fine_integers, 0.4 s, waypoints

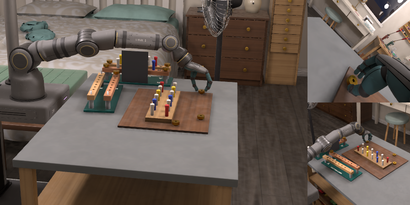R 752 60 31, 14 -2 -99, 98 -10 14, 25, tips 13 20 104, 18 58 105, 3 57 105. Base. Camera 834 -1861 662, -13 93 -34, 99 15 2
75213,6004,3149,22444,20332,1413,2547,1319,1959,10422,1793,5785,10524,323,5747,10518,0,0,0

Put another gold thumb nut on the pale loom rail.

75158,6002,2327,22444,20336,1408,1946,1222,2250,10426,1794,5397,10525,323,5409,10519,-1,-9,-1
